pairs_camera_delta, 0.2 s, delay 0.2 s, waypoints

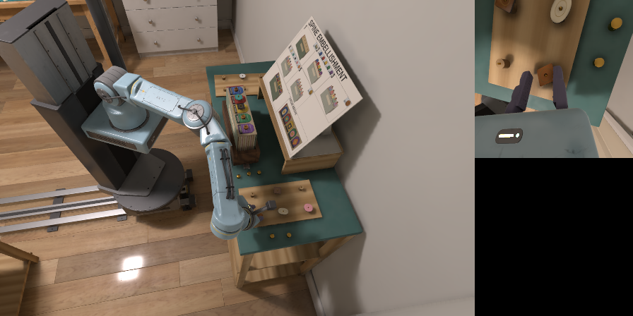R 72 197 880, 51 15 84, 53 72 -45, 35. Base. Camera 1670, 4 -55 -83

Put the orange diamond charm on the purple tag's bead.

position x=-1 y=-1 z=-1 rotation rx=+0.0 ry=-0.3 rz=-0.4 grip=-16 | base forward=+0 left=+0 turn_left=+0.0
